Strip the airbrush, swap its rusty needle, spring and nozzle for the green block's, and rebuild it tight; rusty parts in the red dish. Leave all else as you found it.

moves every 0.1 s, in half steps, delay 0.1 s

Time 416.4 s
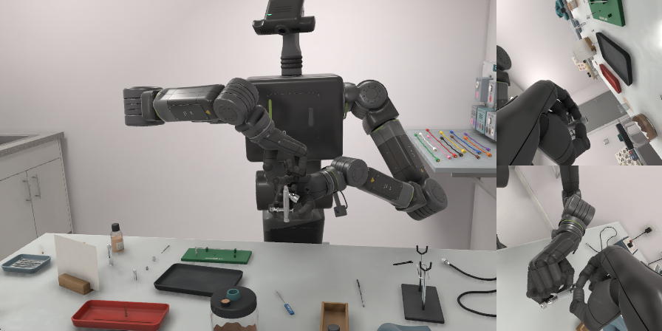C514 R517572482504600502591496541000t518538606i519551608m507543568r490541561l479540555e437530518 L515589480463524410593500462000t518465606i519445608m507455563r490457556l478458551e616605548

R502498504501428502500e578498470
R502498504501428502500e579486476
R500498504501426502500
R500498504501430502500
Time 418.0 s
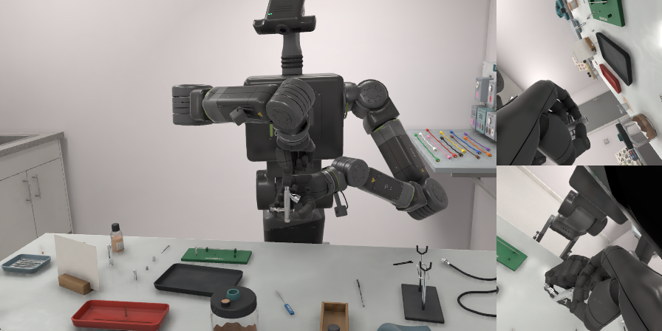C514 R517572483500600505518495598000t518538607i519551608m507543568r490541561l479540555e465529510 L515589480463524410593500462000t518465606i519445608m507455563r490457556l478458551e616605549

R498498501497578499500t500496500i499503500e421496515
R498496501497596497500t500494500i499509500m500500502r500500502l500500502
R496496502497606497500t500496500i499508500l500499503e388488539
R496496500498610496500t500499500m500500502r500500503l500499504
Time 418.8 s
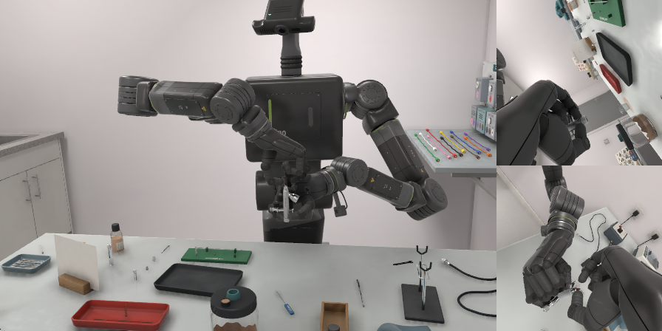C514 R517572482503600500600497508005t517532606i518562608m507543572r490541564l478539559e430522523 L515589480463524410593500462000t518465606i519445608m507455563r490457556l478458551e616605548

R501496502497576497500r500499501e493416538
R501496502497568499500
R501496502499564498500e531408530
R501498502499564498500
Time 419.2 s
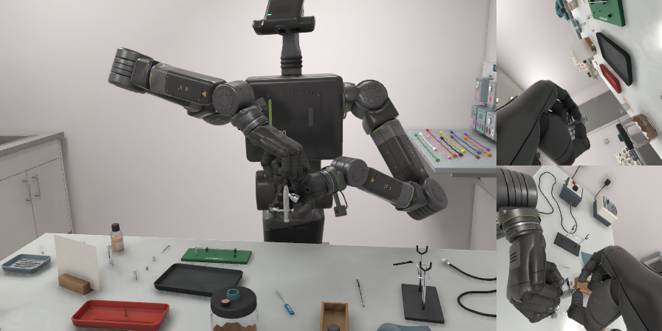C514 R517572482503600496588496453005t517532606i518562608m507543574r490540566l478539559e428507531 L515589480463524410593500462000t518465606i519445608m507455563r490457556l478458551e616605548

R499498503500562500500e537444514
R500498504500562500500e519488494
R499500503497574499500e513522475
R498498501497592499500e537518464
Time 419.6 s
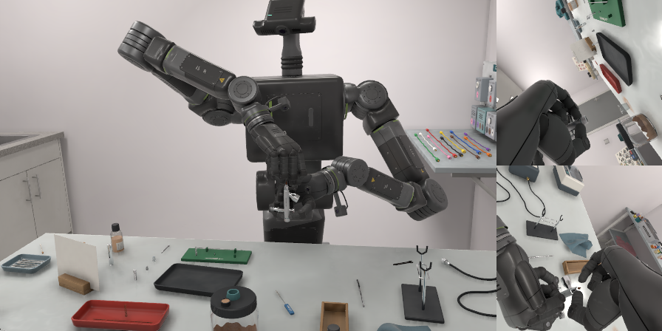C514 R516572482501600495560495420005t517532606i518562608m507543574r490540566l478539559e434496534 L515589481463524410593500462000t518465606i519445608m507455563r490457556l478458551e616605548

R500496500497604499500
R503496501497610499500
R503498503497602499500e606474473
R502498504498580501500
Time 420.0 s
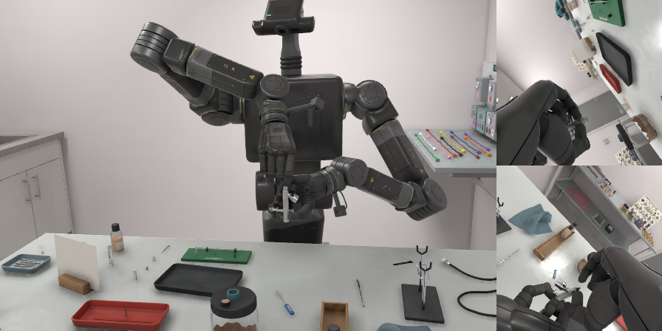C514 R516572482498600494494493400005t517532606i518562608m507543574r490540566l478539559e446496527 L514589480463524410593500462000t518465606i519445608m507455563r490457556l478458551e616605548

R500496504498554501500
hold
R497498503500506500500
hold
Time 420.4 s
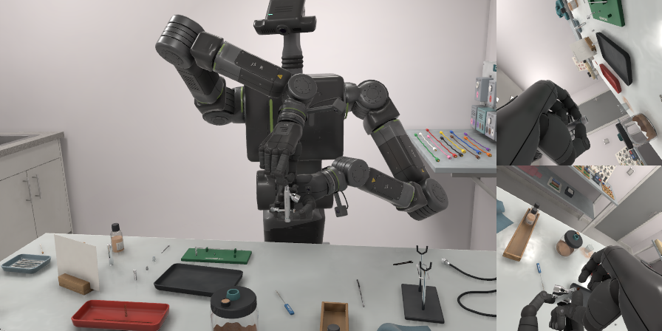C514 R516572482496600493455492411005t517532606i518562608m507543574r490540566l478539559e459494524 L515589480463524410593500462000t518465606i519445608m507455563r490457556l478458551e616605548

hold
hold
R498498501502500499500t500504500i500496500
Rt500505500i500495500
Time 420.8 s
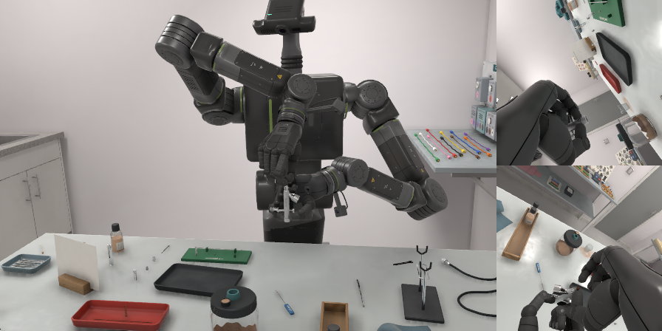C514 R516572482495600494455492411005t517532606i518562608m507543574r490540566l478539559e459494524 L515589480463524410593500462000t518465606i519445608m507455563r490457556l478458551e616605548

Ri501495500
Ri501495500
R499498503500498500500i501495500
R499498503500496500500t500501500i500495500
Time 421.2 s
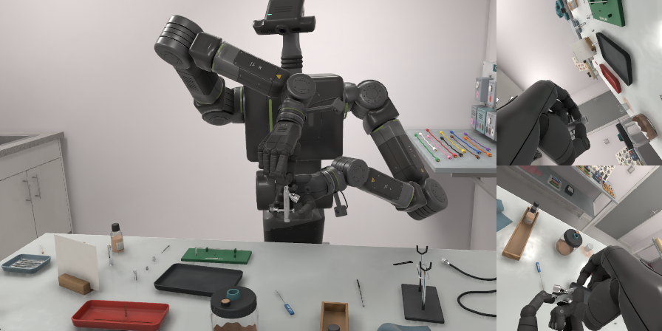C514 R516572482496600494455493411000t517537606i519555608m507543574r490540566l478539559e459494524 L515589480463524410593500462000t518465606i519445608m507455563r490457556l478458551e616605548

R498498501500494500500t500502500
R498498501500490500500t500504500
R499498503500478500500t500504500
R499498503500466500500t500500499i500498498
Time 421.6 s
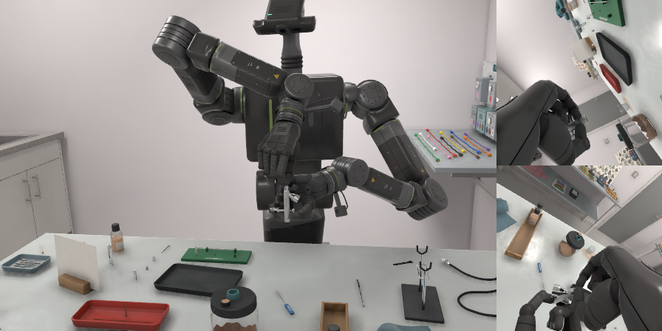C514 R516572482496600494460493408000t517539607i519552609m507543574r490540566l478539559e457494524 L515589480463524410593500462000t518465606i519445608m507455563r490457556l478458551e616605548

R498500501500450500500t501501498i501496497m500500498r500501498l501500499e447506515
R498500501500436500500m500500497r500500497l501500497
R499498503500428500500t501503499m500500497r500500497
R501496502500426500500t500503499m500500497r500500497e426524520
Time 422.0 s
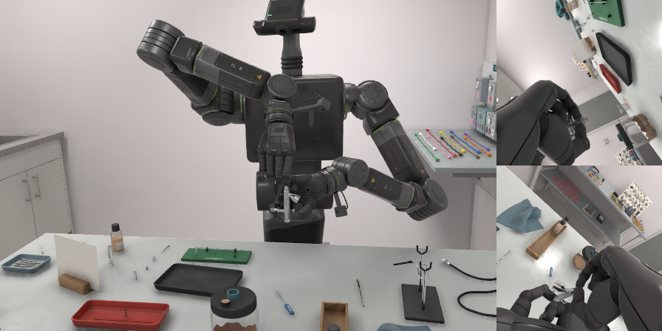C514 R516572481498600494498493400000t518538606i519551608m507543572r490540563l479539557e447496527 L515589480463524410593500462000t518465606i519445608m507455563r490457556l478458551e616605548

R500498500502426499500i500497499m500500497l500501498
R501498502502428499500r500501498e443524519
R501500502500428500500
R503500501500428500500
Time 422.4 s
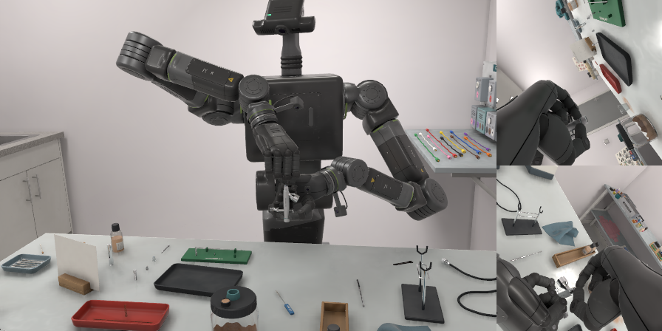C514 R516572482501600495548495412000t517538607i519551608m507543568r490541561l479540555e433501531 L515589480463524410593500462000t518465606i519445608m507455563r490457556l478458551e616605548

R503500501500428500500
R503498501500428500500e467566490
R501498502500428500500
R501498502500426500500
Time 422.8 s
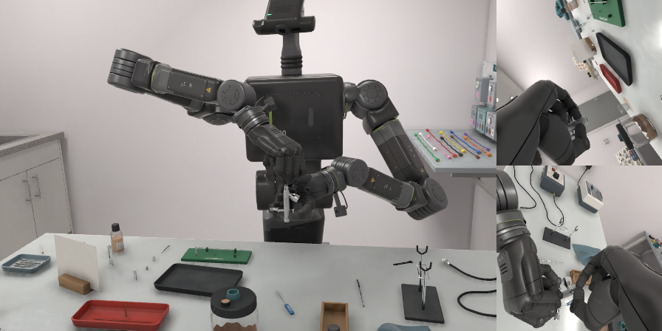C514 R517572482504600496585495447000t517538607i519551608m507543568r490541561l479540555e426509531 L515589480463524410593500462000t518465606i519445608m507455563r490457556l478458551e616605548

R501498502500426500500
R503498503500426500500
R504500505500426500500
R504500505500424500500
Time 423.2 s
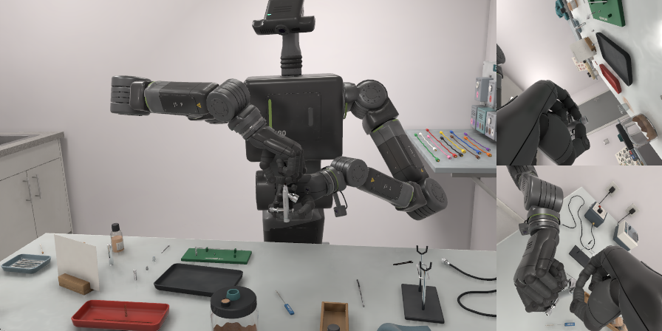C514 R517572482505600499600495496000t517538607i519551608m507543568r490541561l479540555e426524526 L515589480463524410593500462000t518465606i519445608m507455563r490457556l478458551e616605548

R502498504500426500500e554522463
R502498504499428503500
R502498504499426503500
R502498505500426500500
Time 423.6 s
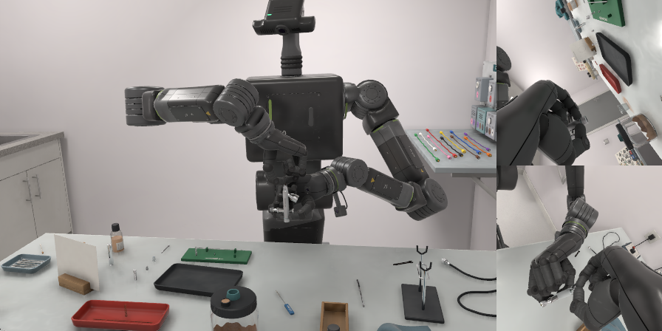C514 R517572482504600502588495547000t517538607i519551608m507543568r490541561l479540555e436530518 L515589480463524410593500462000t518465606i519445608m507455563r490457556l478458551e616605548

R502500504500428500500e573500472
R500500504501428502500
R500498504499426503500e582488477
R500498504501428502500
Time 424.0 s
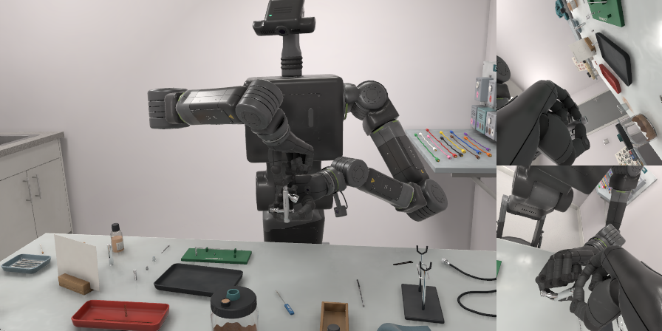C514 R517572482503600504553495585000t517538607i519551608m507543568r490541561l479540555e451531512 L515589480463524410593500462000t518465606i519445608m507455563r490457556l478458551e616606548

R499498503501438502500
R499502503501452502500
R499498503498472501500
hold
